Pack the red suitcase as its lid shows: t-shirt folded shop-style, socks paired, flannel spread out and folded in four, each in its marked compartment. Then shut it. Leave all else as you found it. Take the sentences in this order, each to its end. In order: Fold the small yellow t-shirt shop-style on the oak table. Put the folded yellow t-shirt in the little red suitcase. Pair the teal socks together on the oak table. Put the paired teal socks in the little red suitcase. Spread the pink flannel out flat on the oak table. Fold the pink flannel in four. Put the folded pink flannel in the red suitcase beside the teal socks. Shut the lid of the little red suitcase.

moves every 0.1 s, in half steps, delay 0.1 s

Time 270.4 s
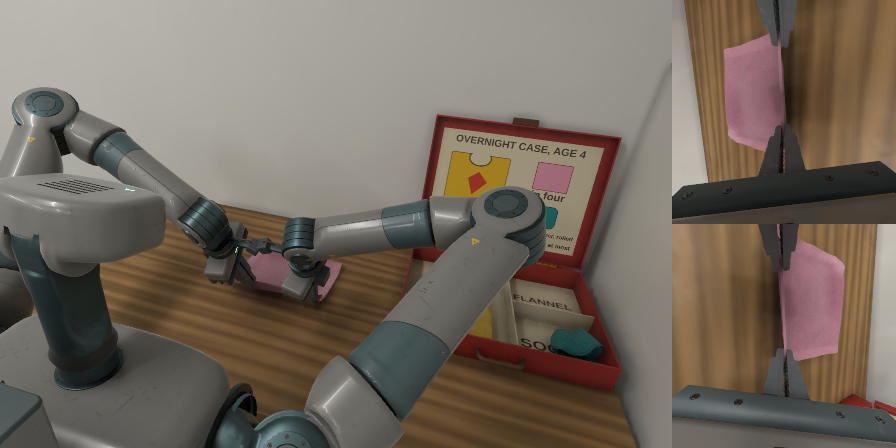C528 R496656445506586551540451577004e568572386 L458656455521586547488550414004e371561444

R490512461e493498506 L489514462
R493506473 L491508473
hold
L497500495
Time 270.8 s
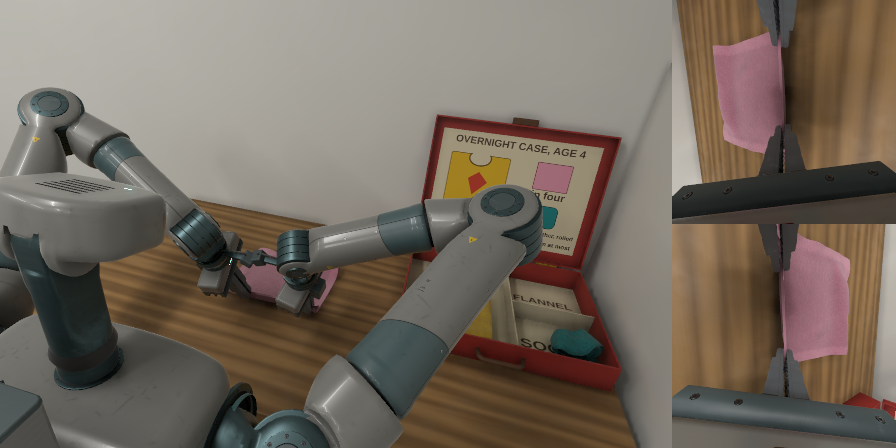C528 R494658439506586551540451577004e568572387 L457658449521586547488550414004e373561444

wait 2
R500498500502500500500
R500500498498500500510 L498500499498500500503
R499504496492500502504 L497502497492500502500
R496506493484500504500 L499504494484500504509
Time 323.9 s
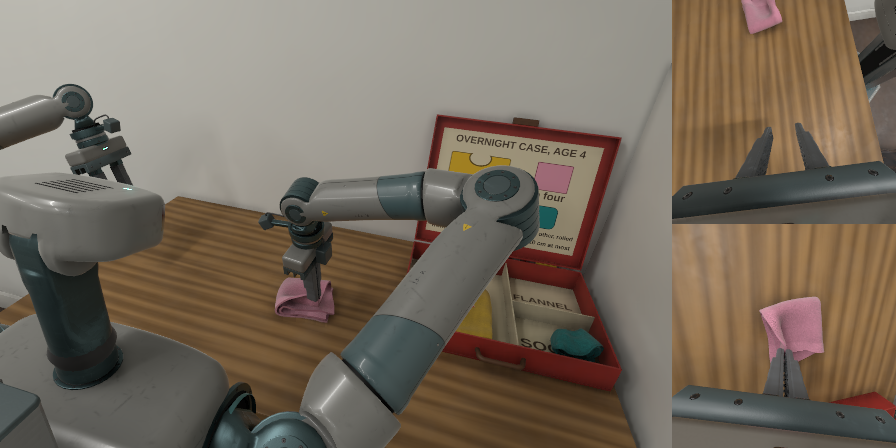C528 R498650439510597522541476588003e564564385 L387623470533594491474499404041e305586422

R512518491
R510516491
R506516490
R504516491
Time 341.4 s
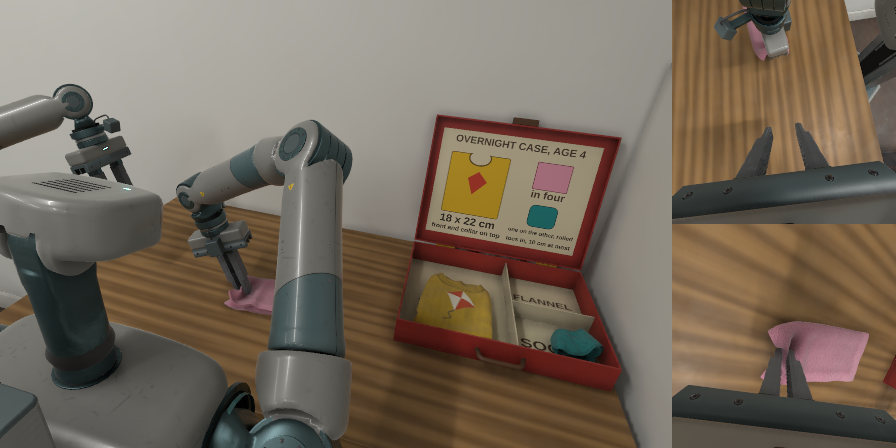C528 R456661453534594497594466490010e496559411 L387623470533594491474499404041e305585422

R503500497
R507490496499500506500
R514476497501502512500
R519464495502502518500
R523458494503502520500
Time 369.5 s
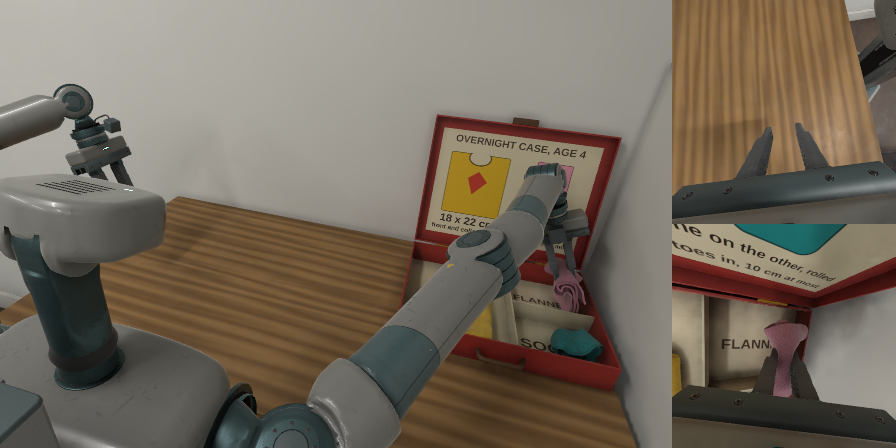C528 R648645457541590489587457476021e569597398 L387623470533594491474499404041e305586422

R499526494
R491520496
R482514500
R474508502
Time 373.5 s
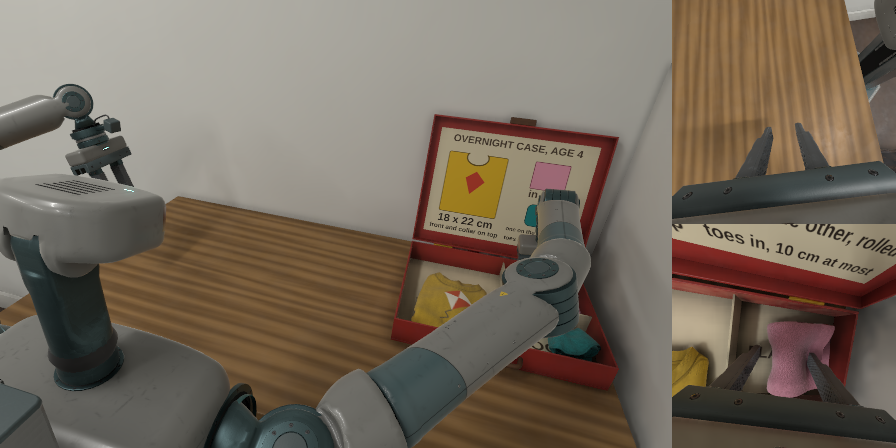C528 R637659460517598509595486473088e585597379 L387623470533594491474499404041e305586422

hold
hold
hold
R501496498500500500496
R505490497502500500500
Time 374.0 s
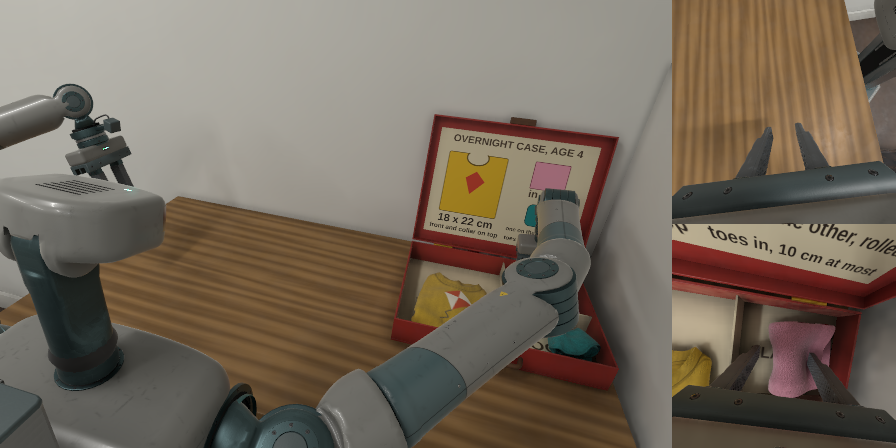C528 R636659460516598509595487473088e585597379 L387623470533594491474500404041e305586422

R505478497505500503496
R505464495510498506496
R499450494512498505496
R492440494513498503496
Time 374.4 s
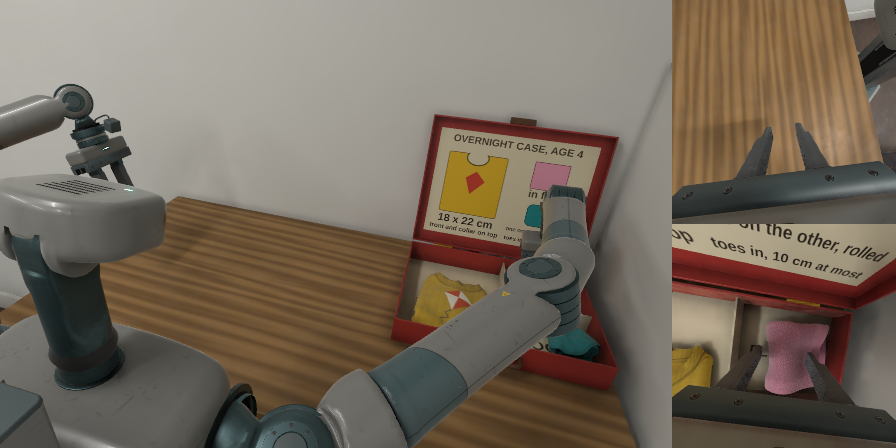C528 R637655460514598513596489473077e585596378 L387623470533594491474499404041e305586422

R488436495507500496496
R490436494501500489496
R491446496499500486496
R491460496497500488496
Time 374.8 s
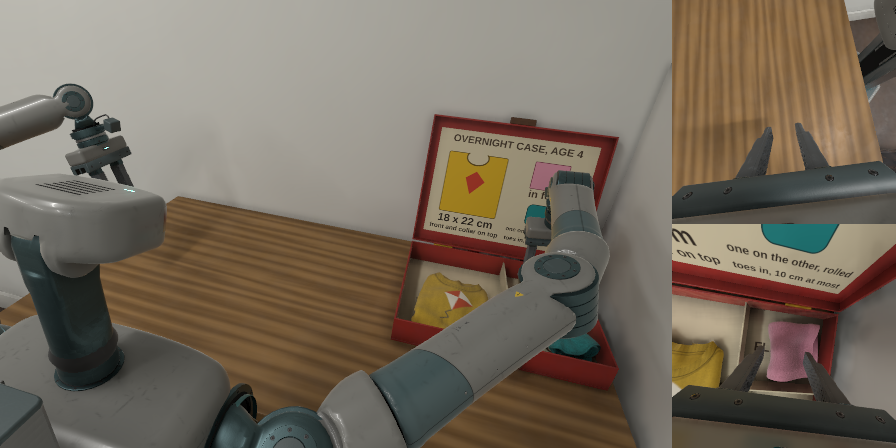C528 R636645459517597517596488473069e587591372 L387623470533594491474500404041e305586422

R493476496498500492496
R497488495499500496496
R499496496500500498496
R499498496500500500496
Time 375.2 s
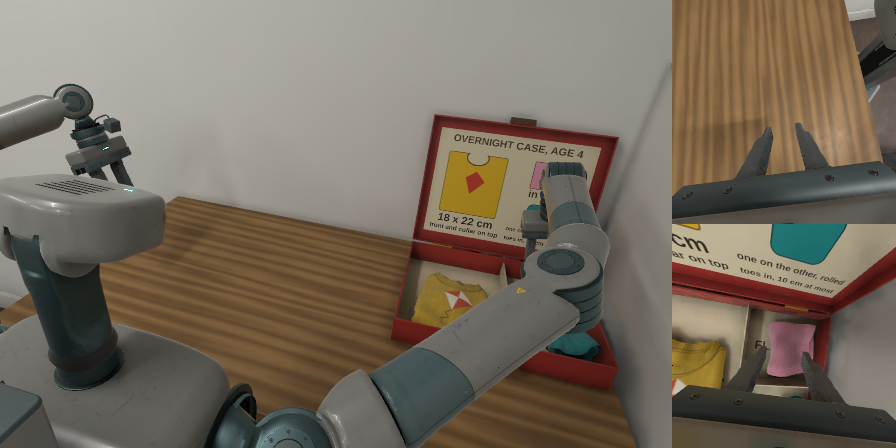C528 R635641459522596516595483473061e587588371 L387623470533594491474499404041e305586422

R500498498500500500496
R500498498500500500496
R500498498500500500496
R500500498500500500496
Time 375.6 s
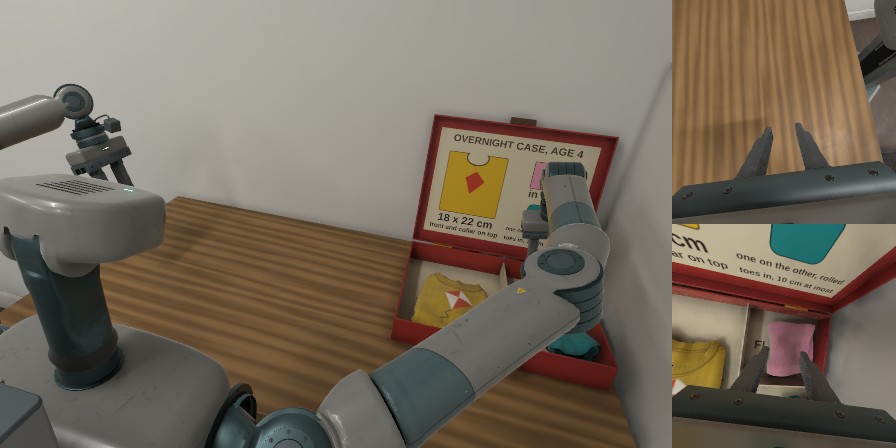C528 R635641459522596516595483473053e587588371 L387623470533594491474499404041e305586422

R498498499500500500496
R498498499500500500496
R498498499500500500496
R499498496500500500496
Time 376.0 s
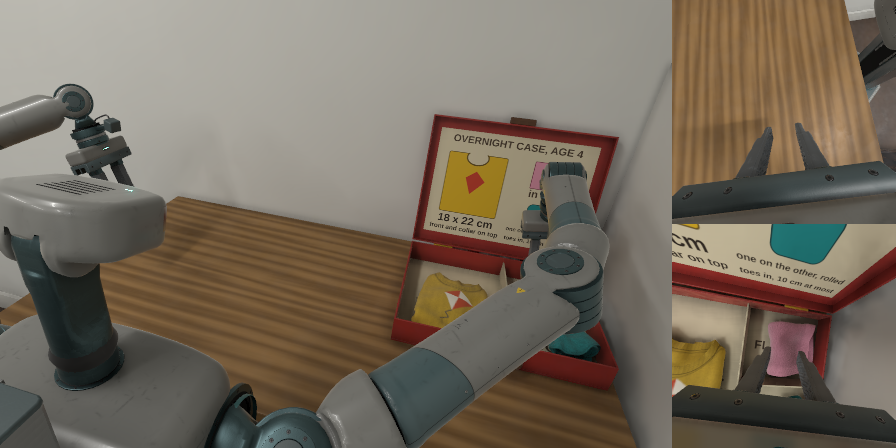C528 R635641459522596515595483473045e586588371 L387623470533594491474499404041e305586422

R499498496500500500496
R500498498500500500496
R500498498500500500496
R500498498500500500490
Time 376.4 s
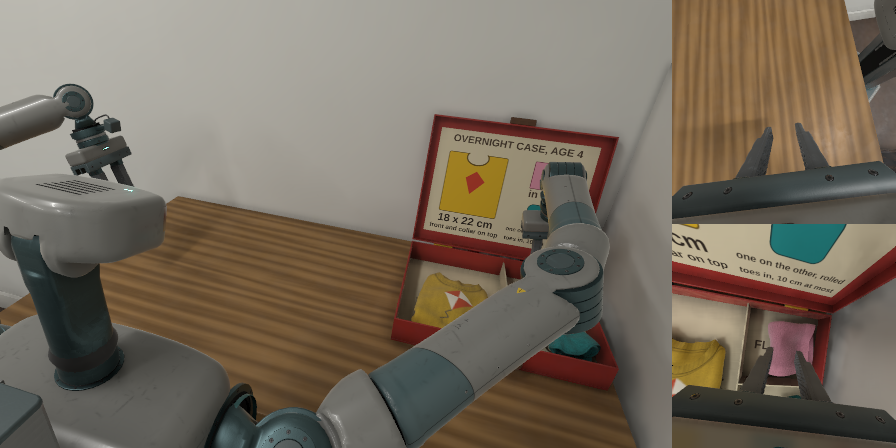C528 R635641459522596515595483473037e587588371 L387623470533594491474499404041e305586422

R504508484498500500500
R514524466494502499500
R525538459
R527542469496502499500
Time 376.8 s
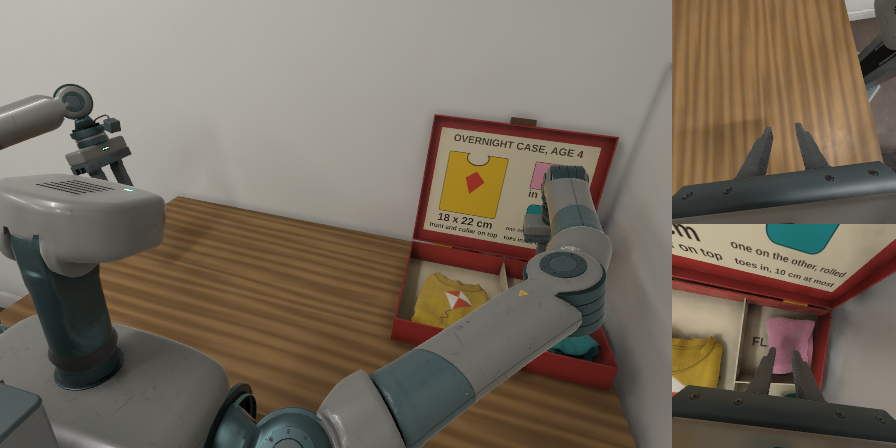C528 R636643456522597513595482473030e587588370 L387623470533594491474499404041e305586422

R523538484498500499500
R513532493
R503526497
R498524499
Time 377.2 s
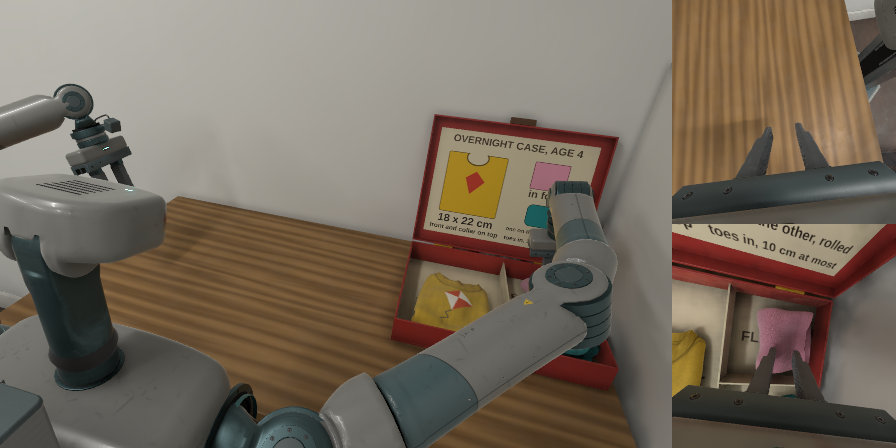C528 R640650453523597511595481473030e589592368 L387623470533594491474499404041e305586422

R494520499
R492518500
R490514500
R490514500
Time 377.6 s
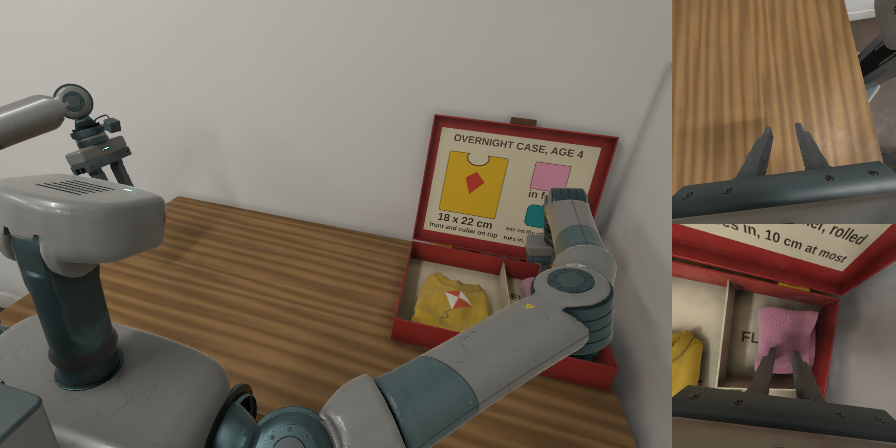C528 R639654453523597512595481473030e590594367 L387623470533594491474500404041e305586422

R492514500
R494514499
R496510499
hold
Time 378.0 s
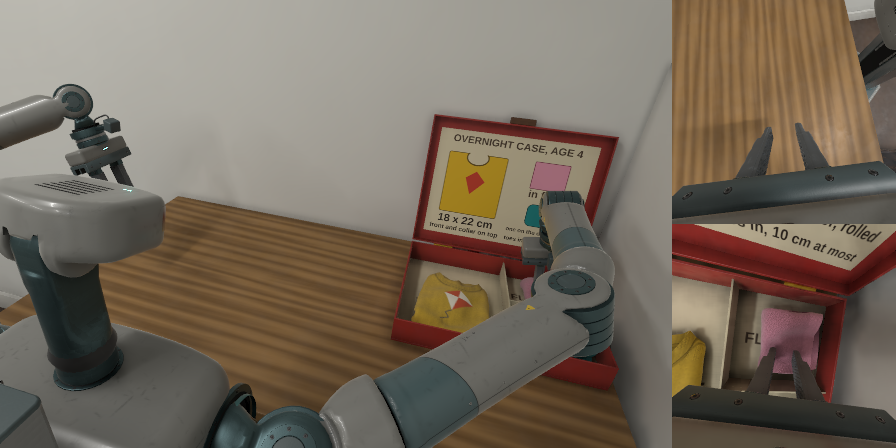C528 R638656454523597512595481473030e591594367 L387623470533594491474499404041e305586422

hold
hold
hold
hold
R499490496
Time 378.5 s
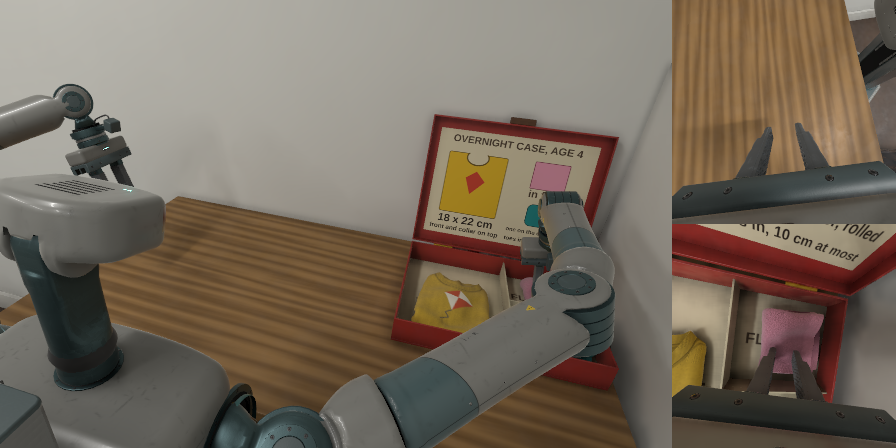C528 R637656454523597512595481473030e591594367 L387623470533594491474499404041e305586422

R500478498
R496462499
R492448500
R486436501
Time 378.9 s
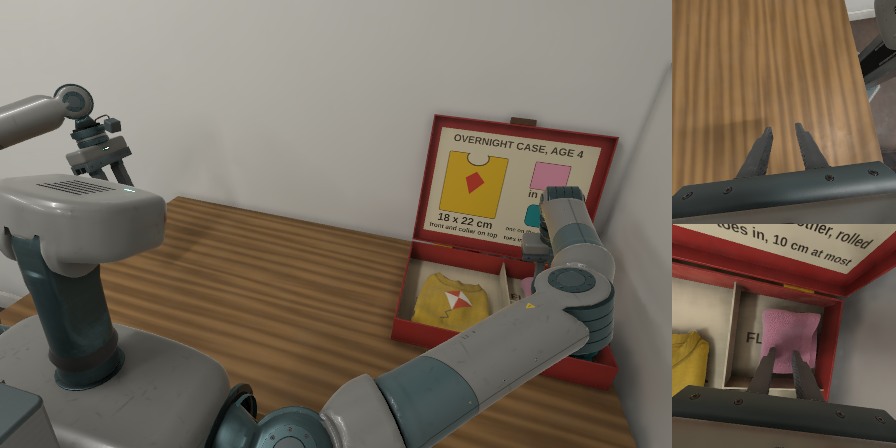C528 R637652454523597512595481473030e590593367 L387623470533594491474499404041e305586422

R484430502500500500510
R482432502
R484438502
R490458500
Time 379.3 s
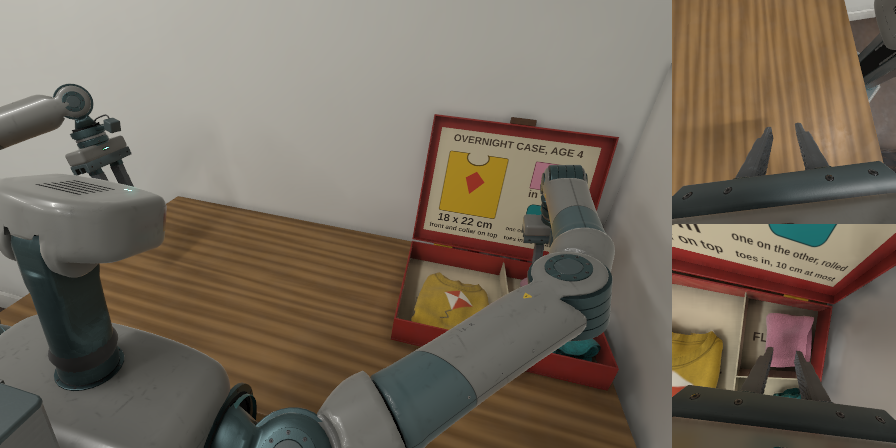C528 R634639455522597512595481473040e588587369 L387623470533594491474499404041e305586422

R494478499
hold
hold
hold
hold
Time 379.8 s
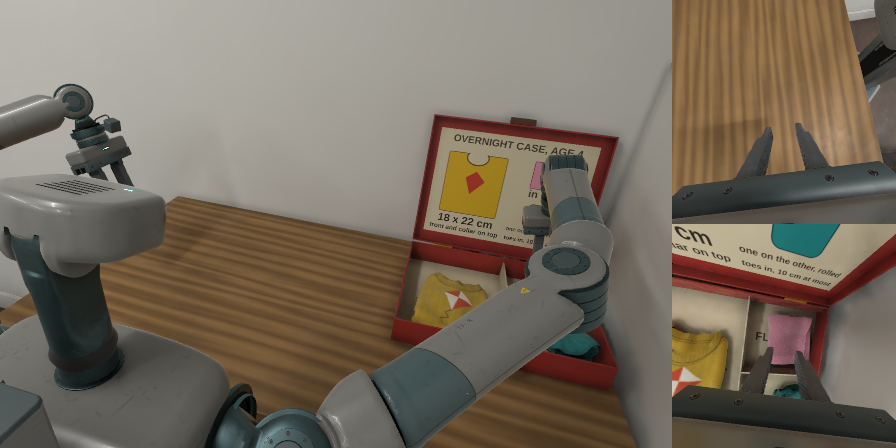C528 R634637455522597511595481473040e587586369 L387623470533594491474499404041e305586422

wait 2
R499488494506500501505
R495478489515498502509
R492468483521498503500
R488464478522498505504
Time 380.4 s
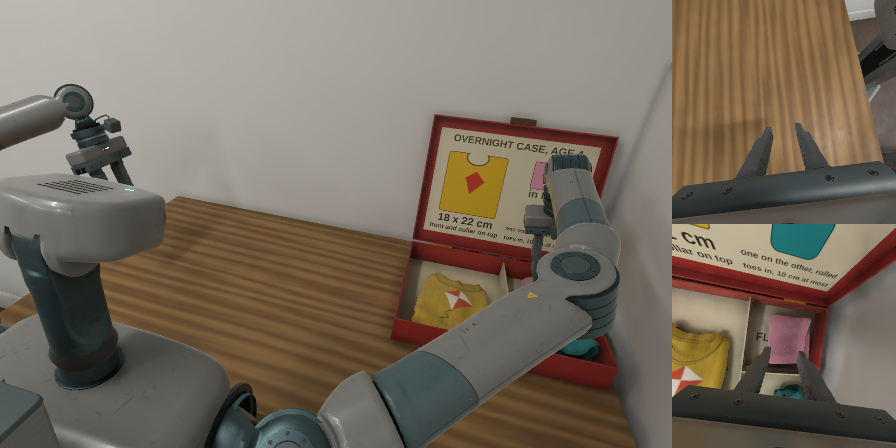C528 R633635454522596516595483473049e588586366 L387623470533594490474499404041e305586422

R486464477521498503500
R485464473521498503505
R482466469521498503500
R481466465522498505504
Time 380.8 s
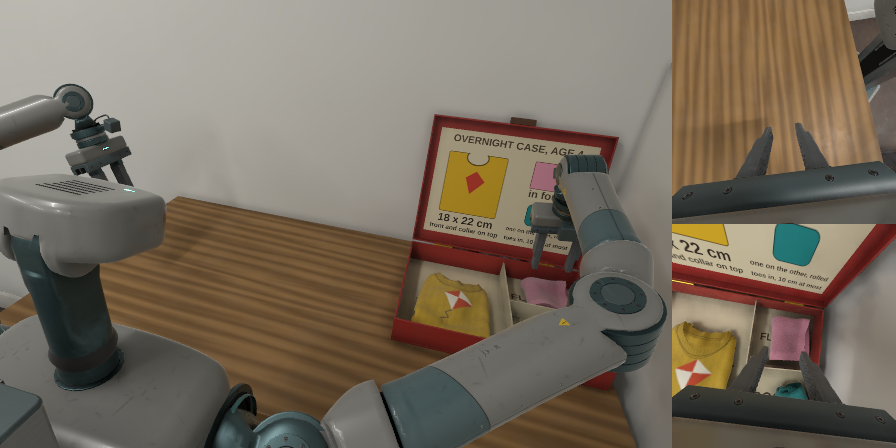C528 R631629450520594529595488472058e594586353 L387623470533594490474499404041e305586422

R479470464522498505500
R476472463522498505504
R476476463522498505500
R476480463519498503504
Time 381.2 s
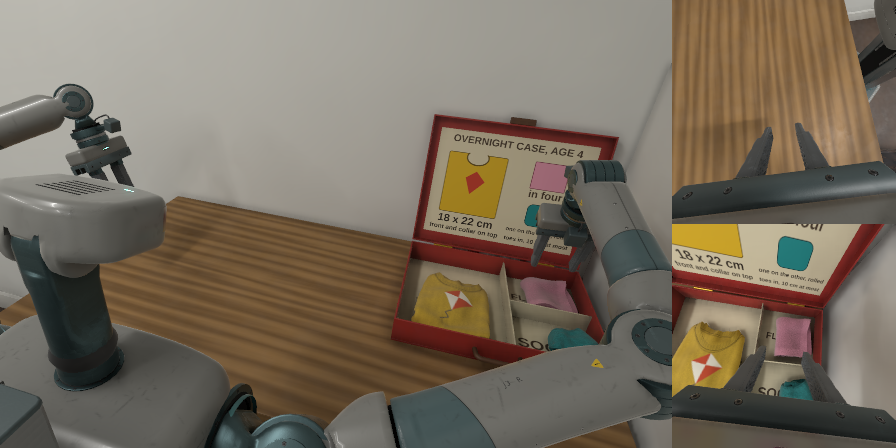C528 R628624444518589541596494472066e598589339 L387623470533594491474499404041e305586422

R480484468519498503500
R483488471519496503500
R489494480
R493496489507498502500
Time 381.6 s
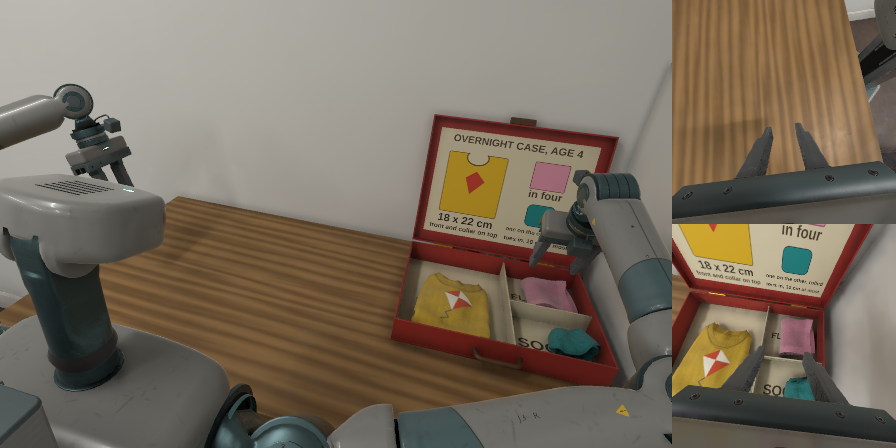C528 R624621438515583553596500473070e601597325 L387623470533594491474499404041e305586422

R497496497502500501500
hold
R498498499
hold
R500498500500500500491
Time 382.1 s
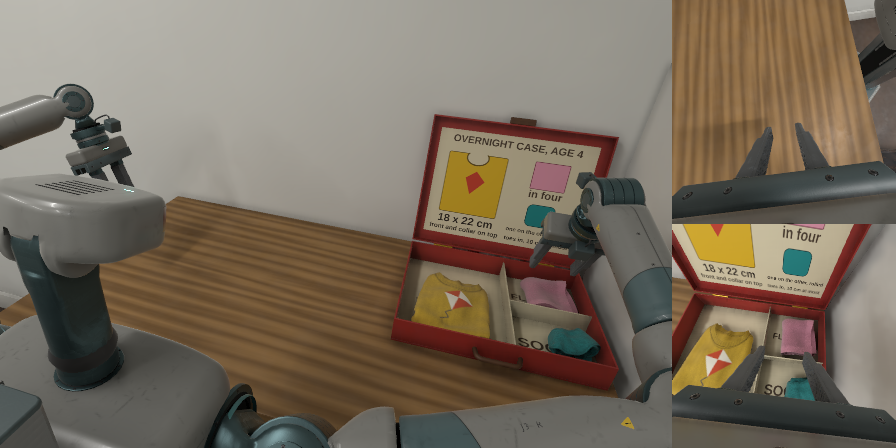C528 R624621438515583554596501473070e601597324 L387623470533594491474499404041e305586422

R504502507493500498500
R508508515486502495487e492468541
R512512522482502494500
R514514525482502494491
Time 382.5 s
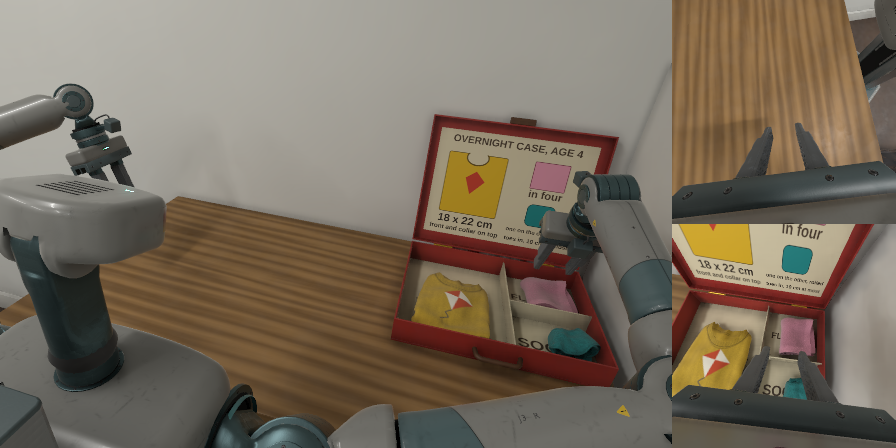C528 R625623441516586548596497473052e600593329 L387623470533594491474500404041e305586422

R517520529482502494500
R520524532480502493491
R520526532480502493500
R520528532480504493491
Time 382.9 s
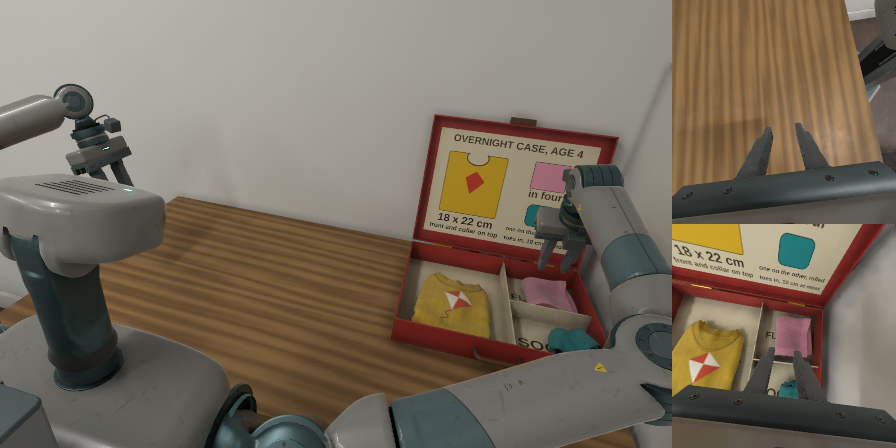C528 R629626445519590539596491472034e598590337 L387623470533594491474500404041e305586422

R520532532482504492500
R520534532482502492491
R520538532482502494500
R522538530482502494492
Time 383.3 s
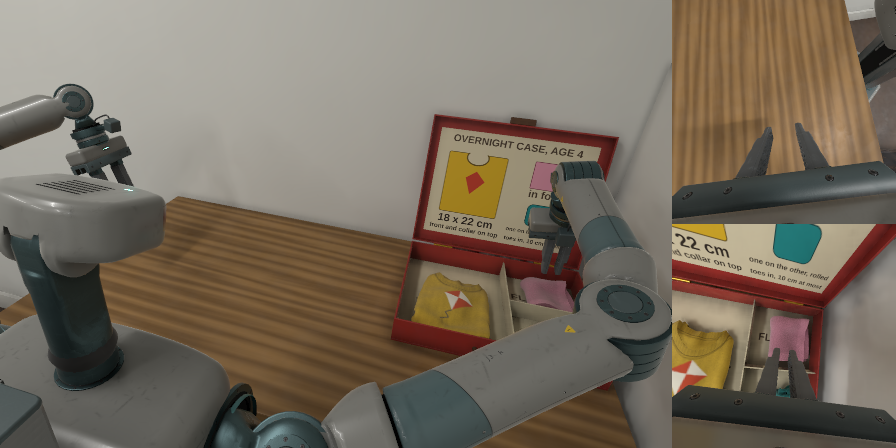C528 R633633452524593526595484473016e594587354 L387623470533594491474500404041e305586422

R521542528482502492500
R521544526482502492494
R516546523484502494500
R513544519486502495500
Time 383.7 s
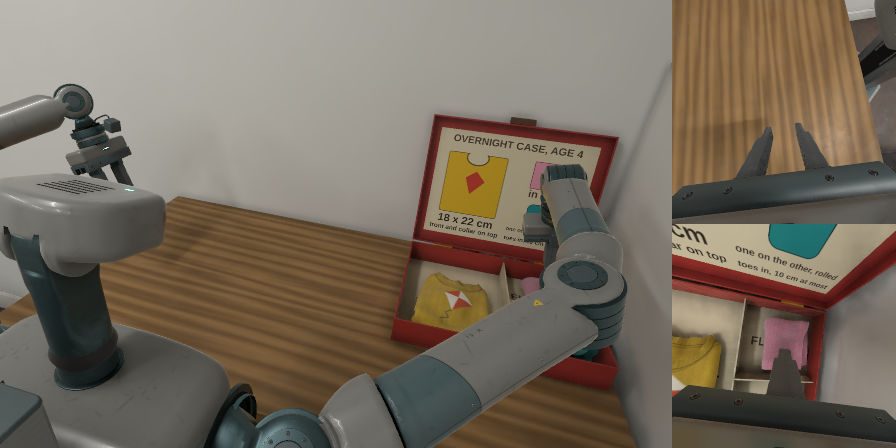C528 R637641457527595515594477474000e589588367 L387623470533594491474500404041e305586422

R509544512491502496500
R505542505
R502542500
R501538498
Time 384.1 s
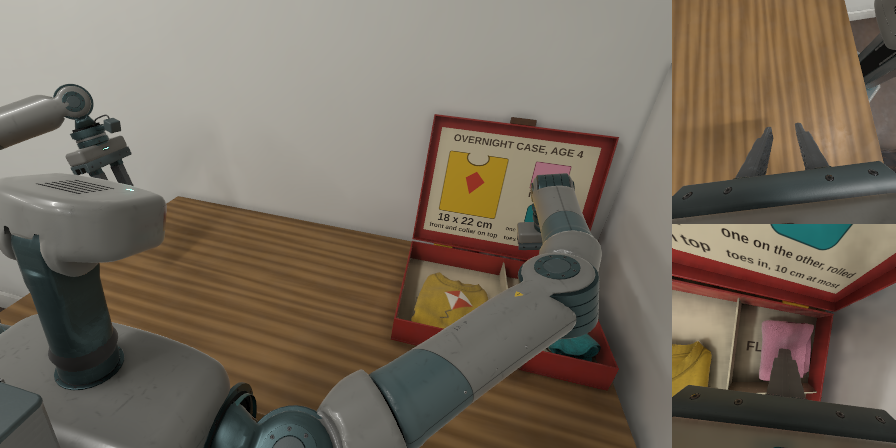C528 R638649459529595511593475474000e587592372 L387623470533594491474499404041e305586422

R501536498
R500530498
R500518498
hold
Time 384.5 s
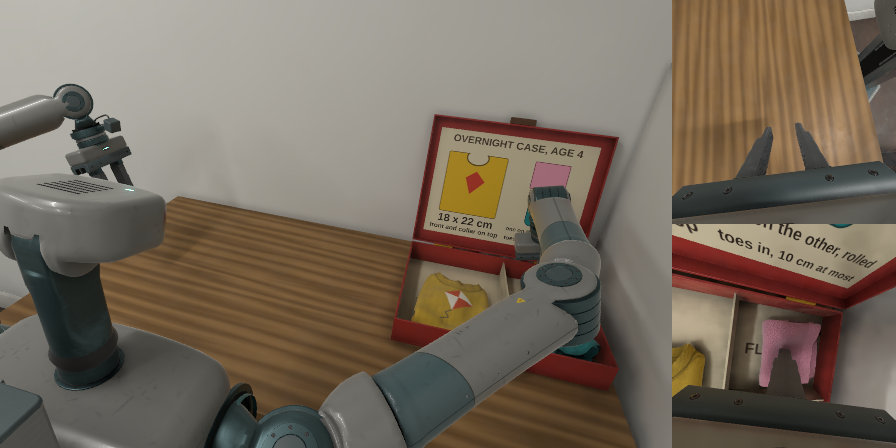C528 R638655459529595511593475474000e588594372 L387623470533594491474500404041e305586422

hold
hold
R494500499
R488500501
R484500504
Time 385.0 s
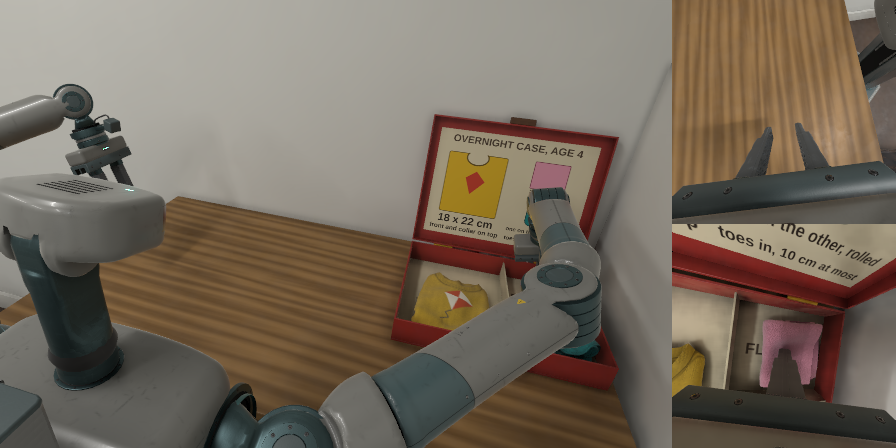C528 R637655459529595511593475474000e589594371 L387623470533594491474499404041e305586422

R483498504
R483498504
R482498502
hold
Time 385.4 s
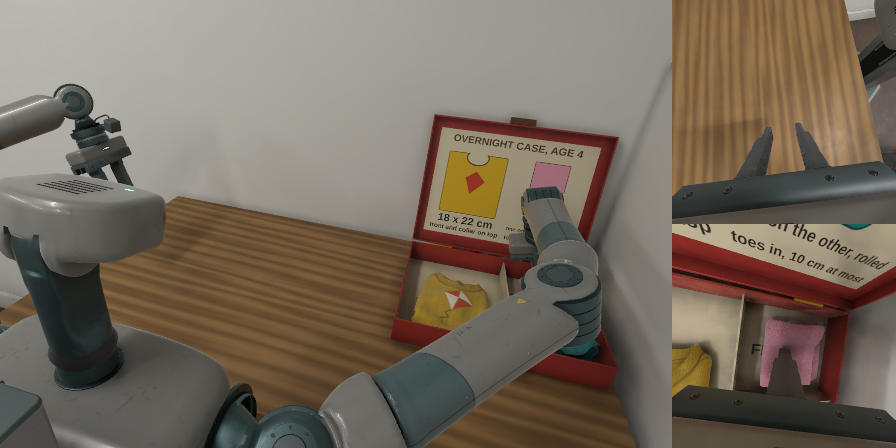C528 R635655460529595511593474474000e588594371 L387623470533594491474499404041e305586422

R494498499
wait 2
R492500500
R486500501e495494505
R482498502
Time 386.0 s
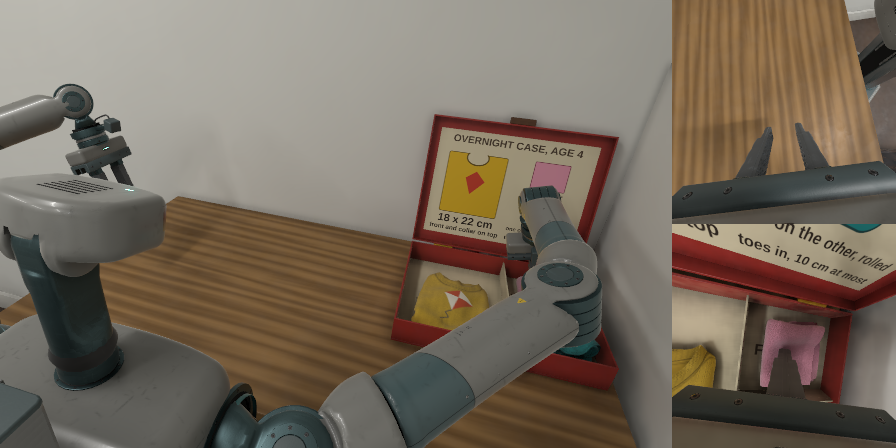C528 R634655460529595511593475474000e588594371 L387623470533594491474499404041e305586422

R480498503
R480498503
R482498502
R490492502
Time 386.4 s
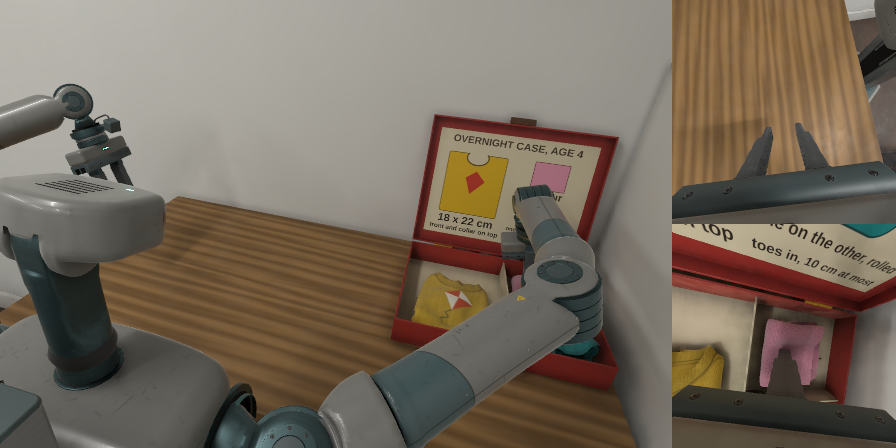C528 R631655461529595511593474474000e588592371 L387623470533594491474500404041e305586422

R496486501
R500482498
R503480497
R513484495
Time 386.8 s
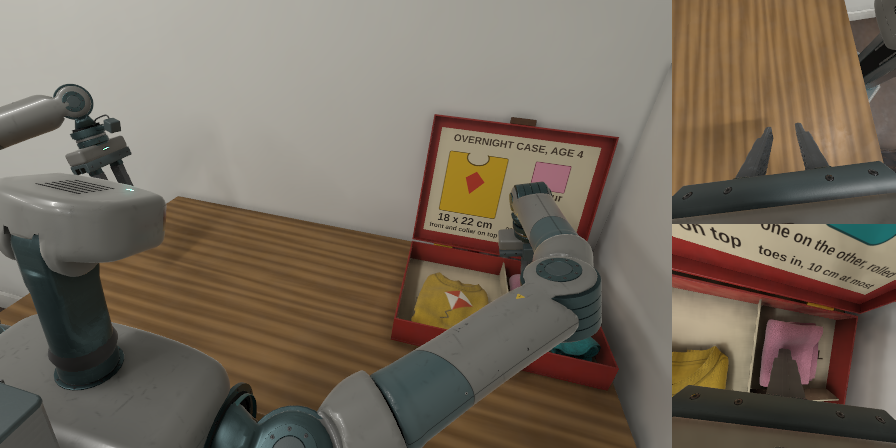C528 R629654462529595511593475474000e588592371 L387623470533594491474499404041e305586422

R521486493
R529490491
R533494490
R536502489
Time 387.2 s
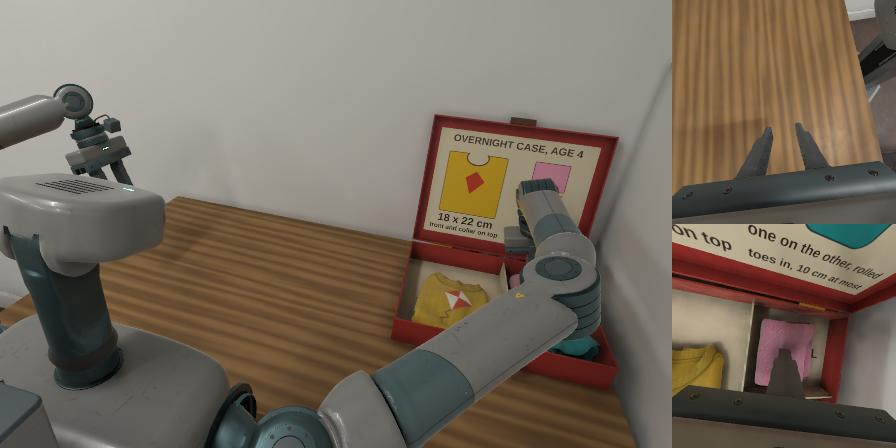C528 R632651461529595511593475474000e587591372 L387623470533594491474499404041e305586422

R538512489
R529518491
R517520494
R505520497
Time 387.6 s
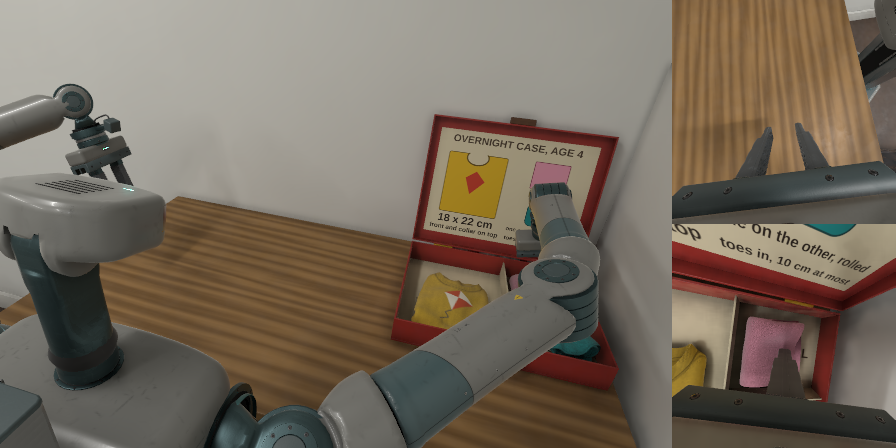C528 R639653459529595511593475474000e588593372 L387623470533594491474500404041e305586422

R501518498
R500512498
hold
hold
